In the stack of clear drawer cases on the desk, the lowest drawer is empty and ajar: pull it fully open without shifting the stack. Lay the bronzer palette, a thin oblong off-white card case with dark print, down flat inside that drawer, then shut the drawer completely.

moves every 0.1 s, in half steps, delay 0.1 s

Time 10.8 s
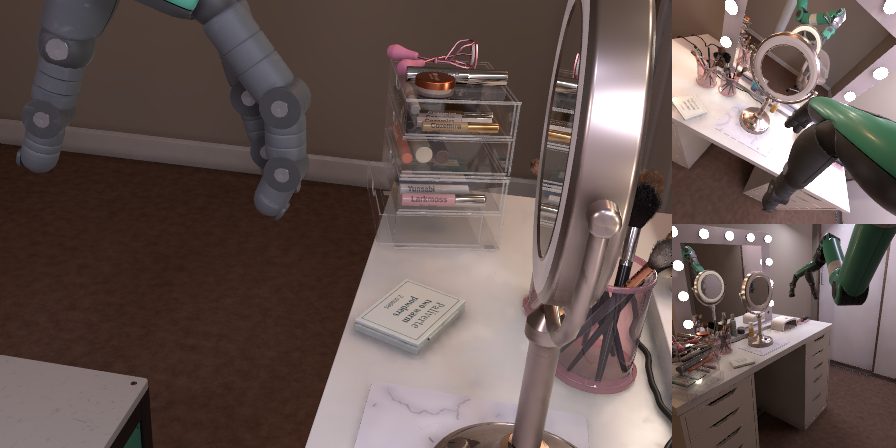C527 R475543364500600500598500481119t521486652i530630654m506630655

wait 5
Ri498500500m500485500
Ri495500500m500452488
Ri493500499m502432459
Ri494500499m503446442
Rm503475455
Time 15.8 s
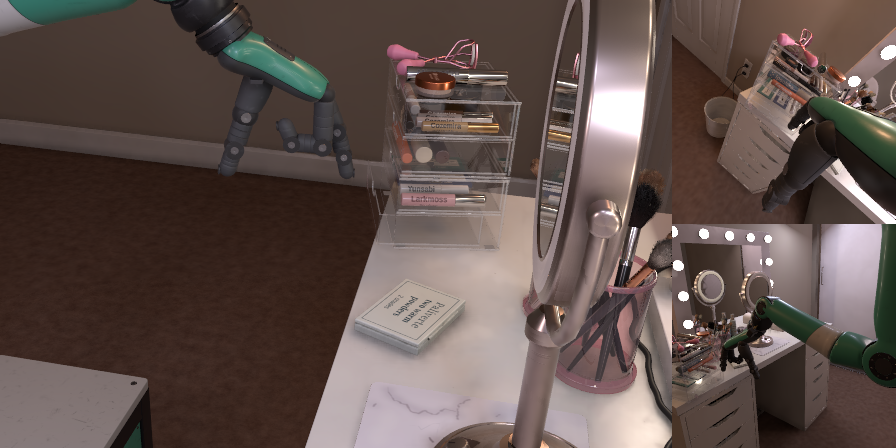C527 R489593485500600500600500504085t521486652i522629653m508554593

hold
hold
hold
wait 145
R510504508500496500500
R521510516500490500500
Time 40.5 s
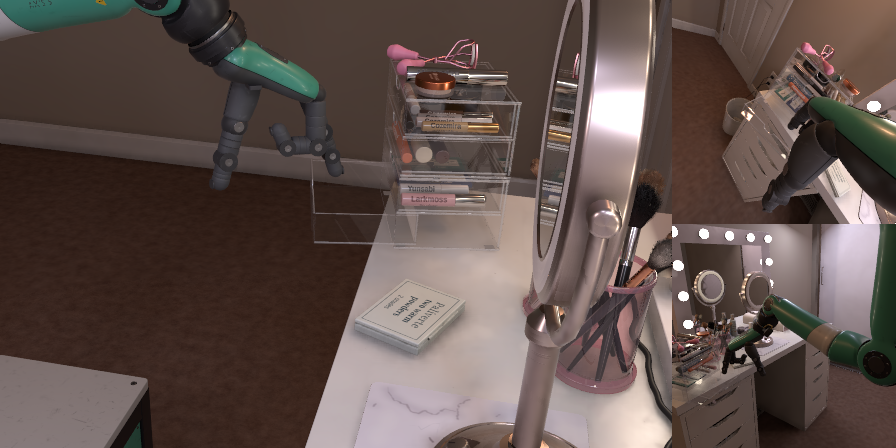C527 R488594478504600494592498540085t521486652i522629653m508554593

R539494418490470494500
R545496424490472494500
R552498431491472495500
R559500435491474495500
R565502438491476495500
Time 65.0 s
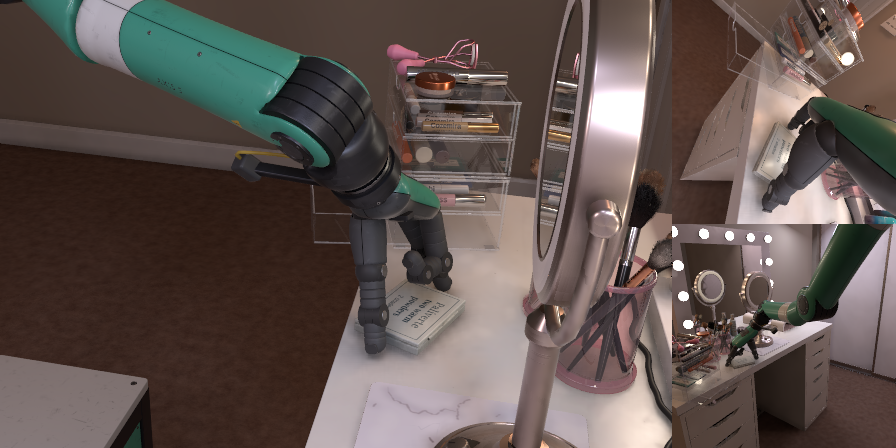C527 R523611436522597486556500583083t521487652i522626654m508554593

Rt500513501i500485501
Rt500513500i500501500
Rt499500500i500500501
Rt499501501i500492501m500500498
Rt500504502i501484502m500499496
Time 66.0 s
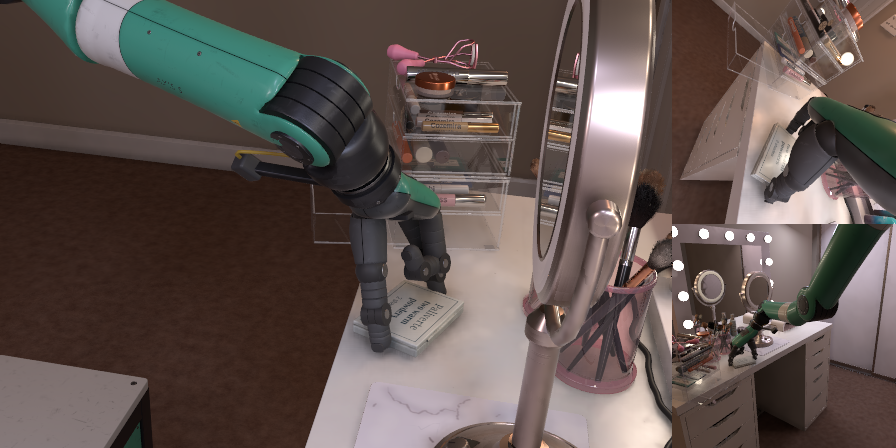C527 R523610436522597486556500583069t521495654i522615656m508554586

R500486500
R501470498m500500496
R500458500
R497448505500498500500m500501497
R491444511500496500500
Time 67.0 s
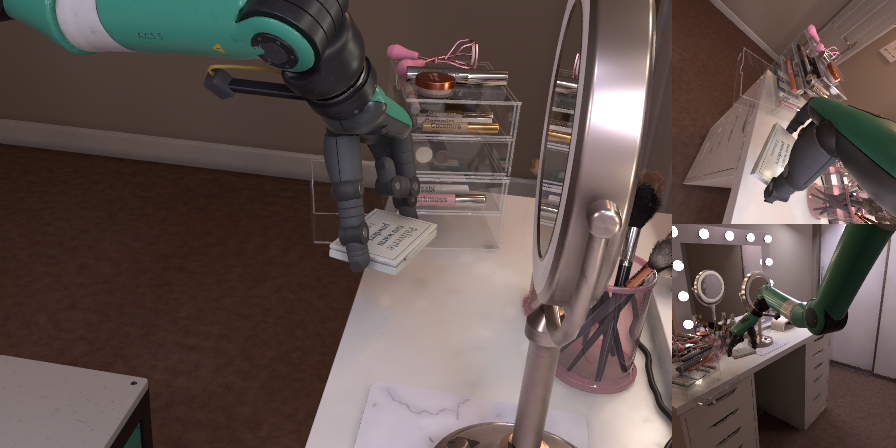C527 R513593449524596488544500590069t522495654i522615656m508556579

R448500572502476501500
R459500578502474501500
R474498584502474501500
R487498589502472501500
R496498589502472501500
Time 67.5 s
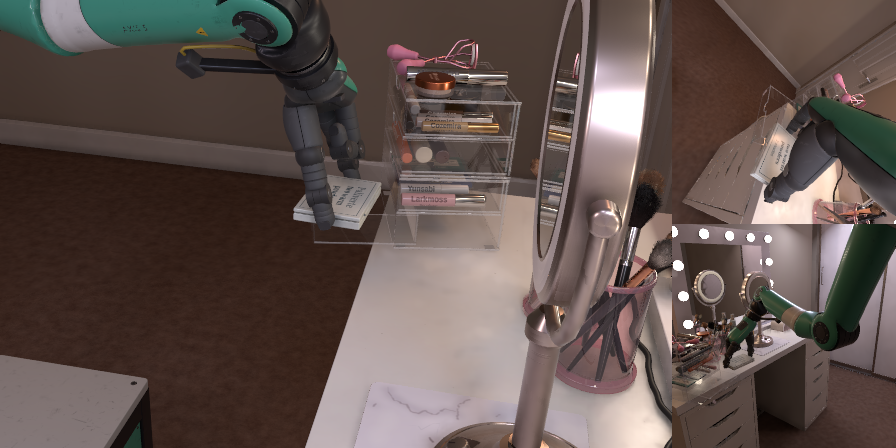C527 R503592469526596493524500597069t522495654i522615656m508556579

R502500591502472501500
R507500586502474501500
R509504574502476501500
R511508559502482501500
R514512540502488501500
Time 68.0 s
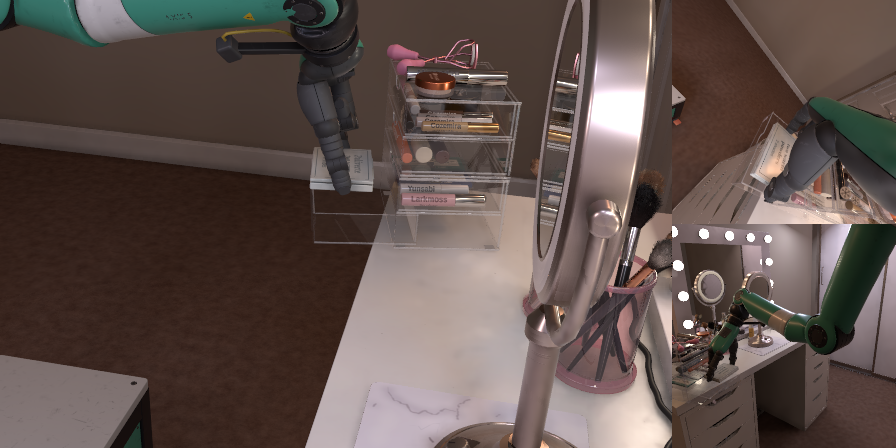C527 R505593492526597500499500600069t522495654i522615656m508556579

R513512521
R511510509501498498500
R508506502
hold
hold
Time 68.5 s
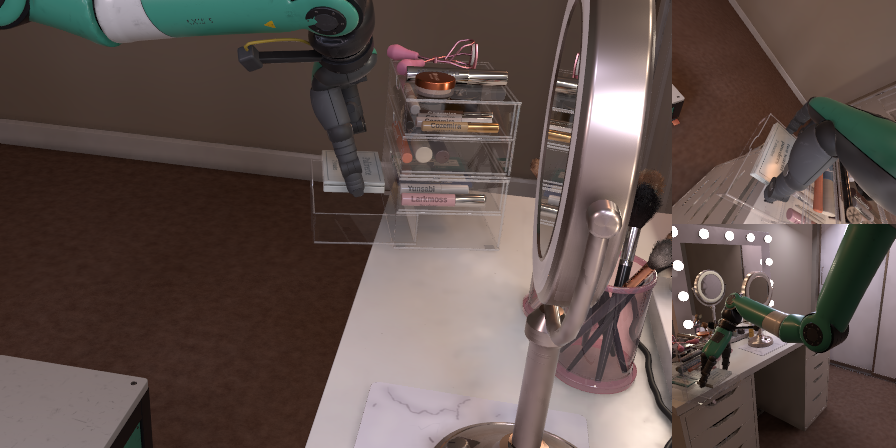C527 R508596496526597501495500600069t522495654i522615656m508556579

R500500500
hold
hold
R500506500
R500514500
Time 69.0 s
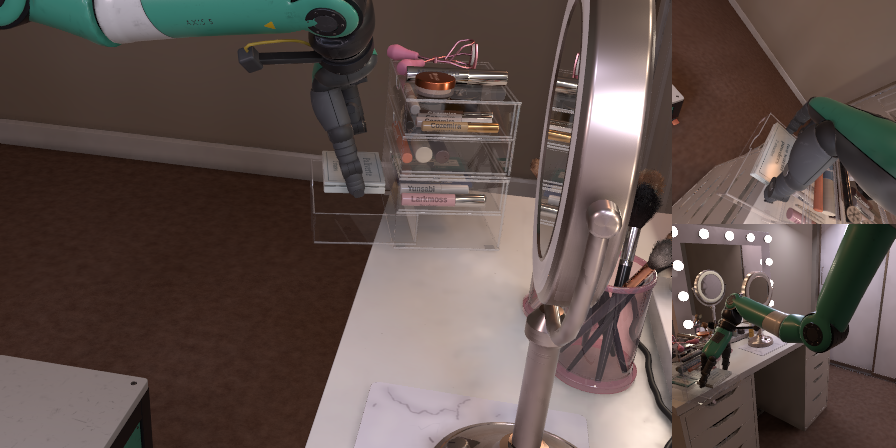C527 R508596496526596501496500600069t522495654i522615656m508556579

R500524500
R500532500
R500536500
R498534499
R498528499
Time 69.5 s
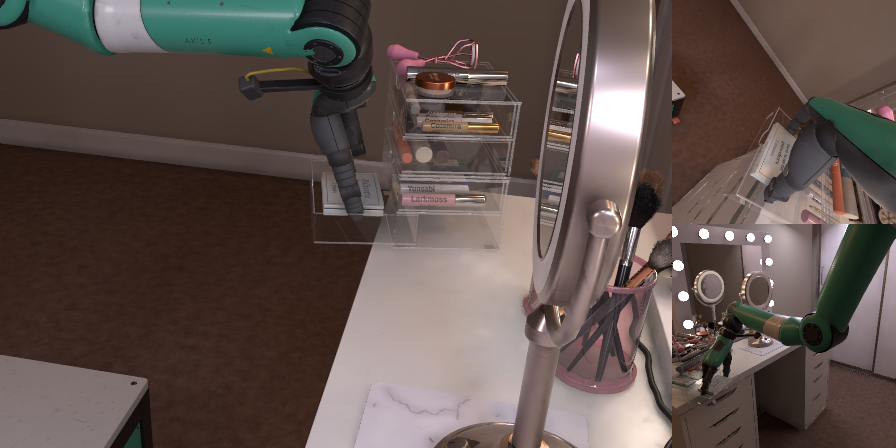C527 R508605496526597501495500600069t522495654i522615656m508556579

R500520500
R500512500
R499506502
hold
R500500500
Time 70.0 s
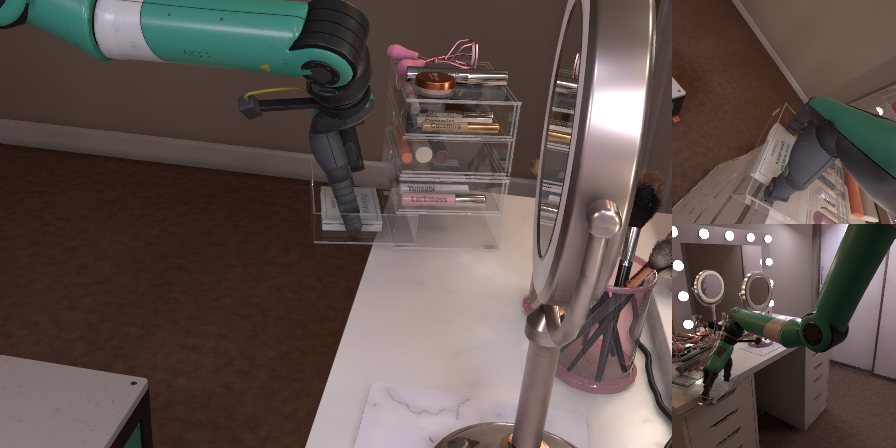C527 R508609496526597501496500600071t522494654i522615655m508556579

hold
hold
Rt500505501i500495500
Rt500499500i500499500
Ri500501500
Rt500499500i500502500
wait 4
R500498500
R500492500
R500478500
R500462500i500501500m500500501
R495454497500502500500i500504500m500499506
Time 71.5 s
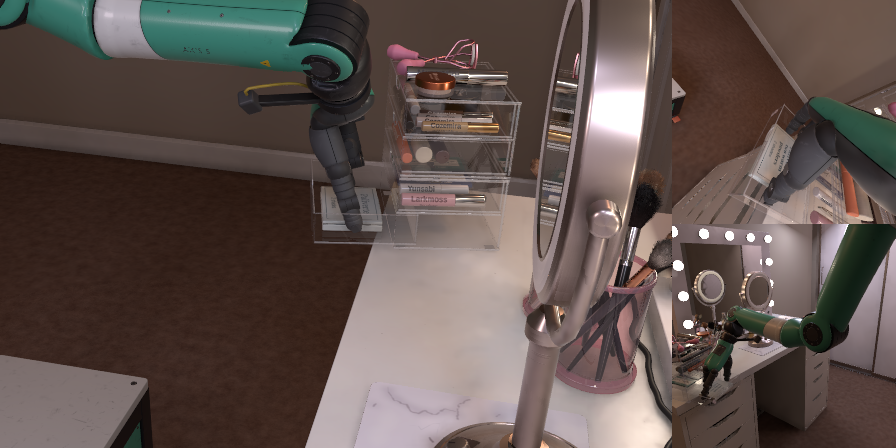C527 R508605496526596501496500600073t522493654i522617655m508556579

R485454494500506500500i500505500m500500507
R470462488500512500500m500500507
R451478477499522497500i500501500m500500507
R437494469500530496500m500499506
R427502466500532496500i500501500m500499504
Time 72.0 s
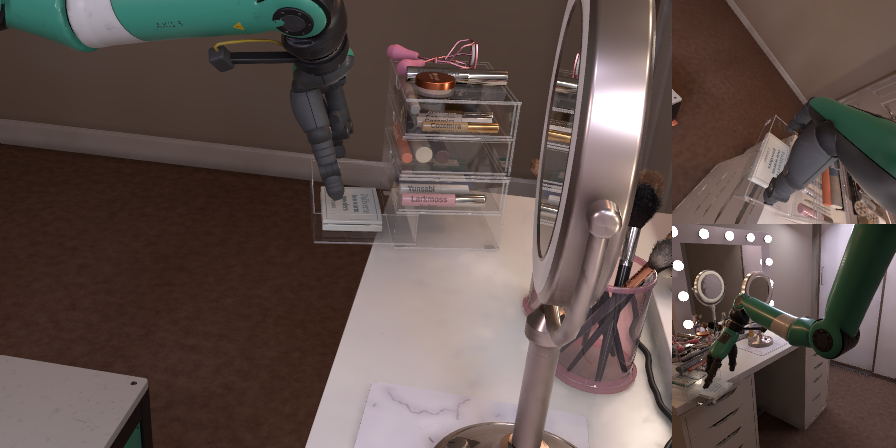C527 R501596493527596498506501600075t522493654i522623655m508555588

R431510468499530497500m500500502
R441518474499526497500
R461532480499520497500
R481544489498512499500
R495544497
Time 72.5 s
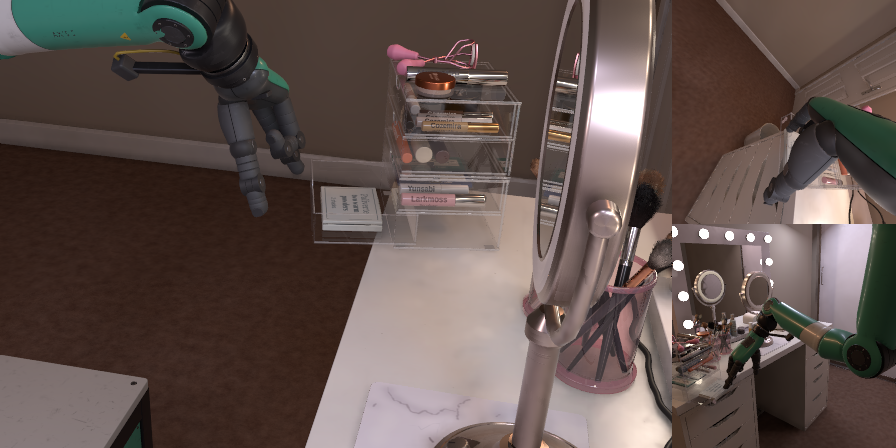C527 R484601485529595490532500595075t522493654i522622655m508554592

R500530500
R500516500
R500508500
hold
hold
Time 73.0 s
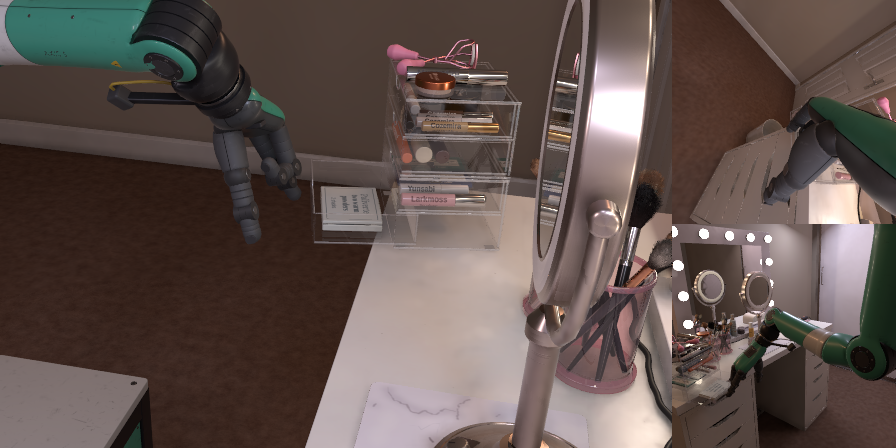C527 R484607484529595490533500594075t522493654i522622655m508554593

hold
R507500499t500494499i500507498
R516502500t500493498
R529502502i500506498
R540502502
R549500502
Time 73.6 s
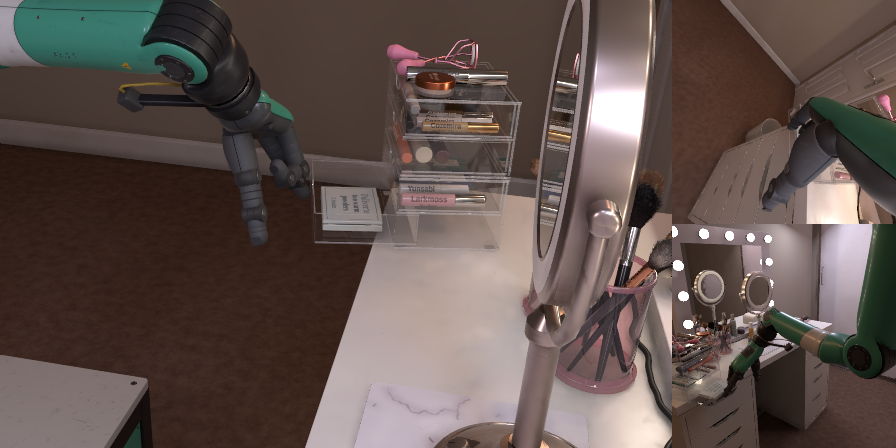C527 R489608485529595490533500594084t522487652i522628653m508554593

R555500503
R555498503i499503499
R554498502
R551498503i499504498
R546498503
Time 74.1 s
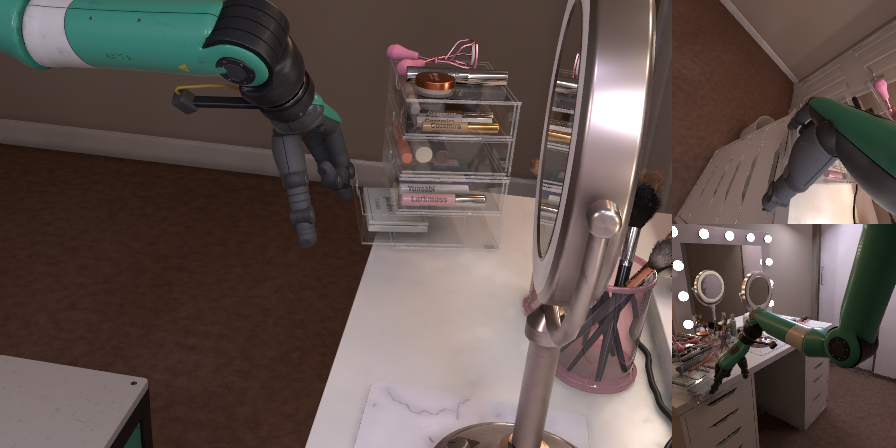C527 R504608485529595489533501594085t521486652i522629653m508554593

R536498502
R525500500
R516500500
R509500500i500506498
R506500501i499507497
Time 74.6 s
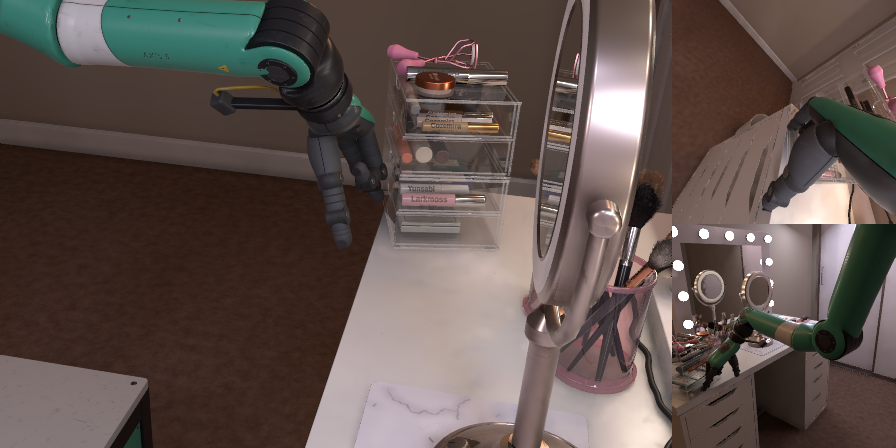C527 R511608486529595490533500595084t521486652i523626654m508554593

R504500500i498508497
Ri497507497
hold
Ri496505497
hold
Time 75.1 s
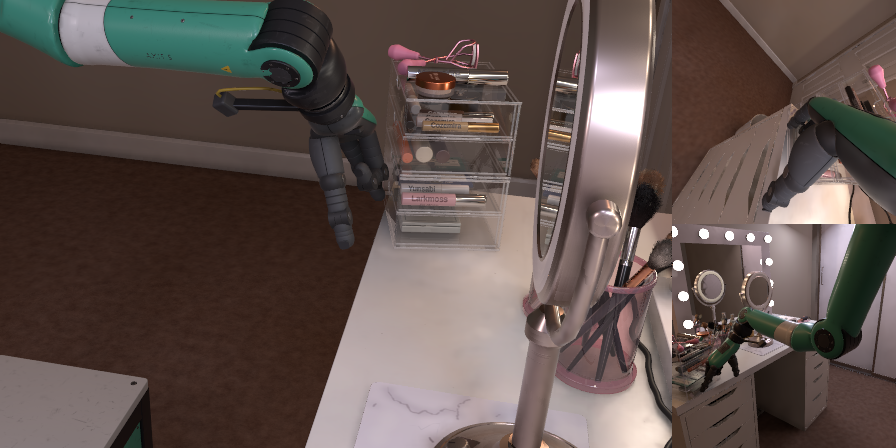C527 R512608486529595490532500595086t521486652i523630653m508554593

hold
R497494498
R489492499i496505497
R476488498
R463482497i500503499
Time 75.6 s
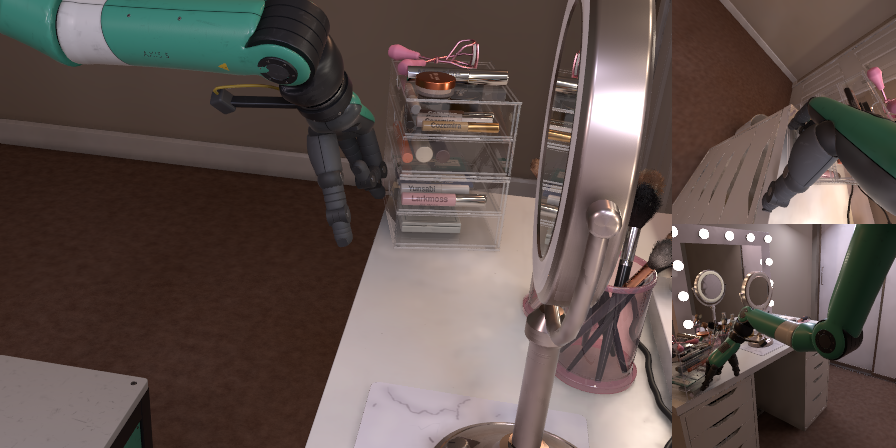C527 R510607486529595490533500595085t521486652i519629652m508554593

R454470497i502501500
R444462498
R439454498
R440452496i501501500
R447456496
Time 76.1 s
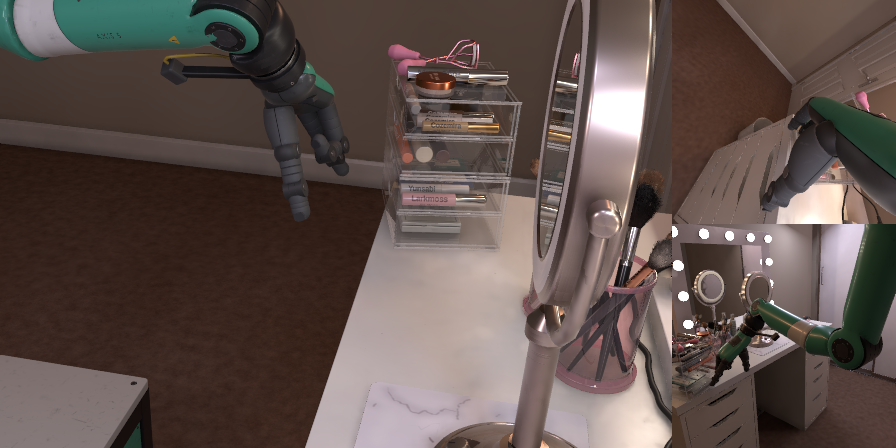C527 R495596485530595489533500594085t522486652i521628653m508554593

R456464496
R470476500
R482486499
R491492500
hold
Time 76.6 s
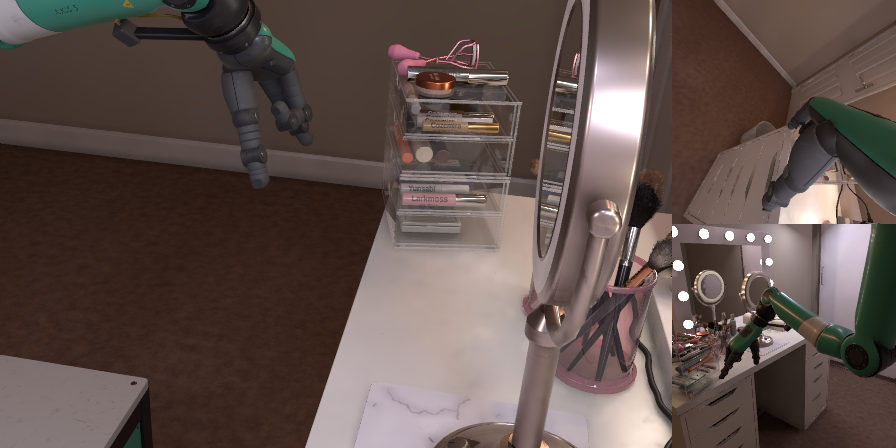C527 R486589485529595490533500594086t522486652i522630653m508554593

hold
hold
hold
hold
hold
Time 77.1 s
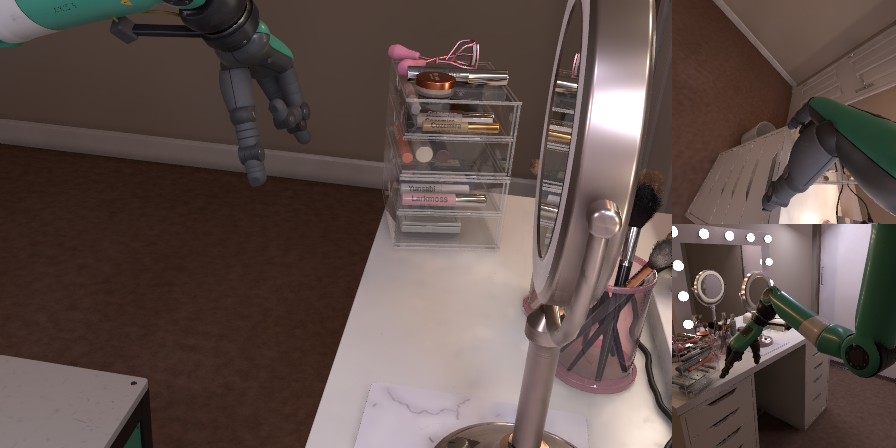C527 R486589485529595490533500594086t522486652i522630653m508554593

hold
hold
hold
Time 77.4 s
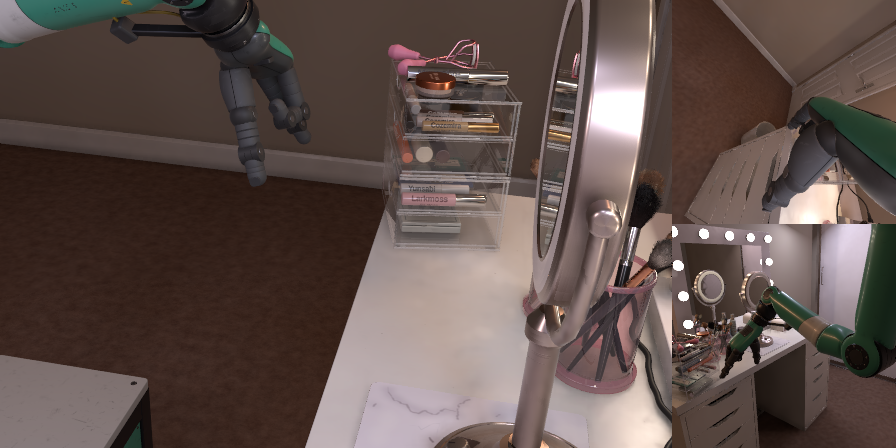C527 R486589485529595490533500594086t522486652i522630653m508554593

hold
hold
hold
hold
hold
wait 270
done
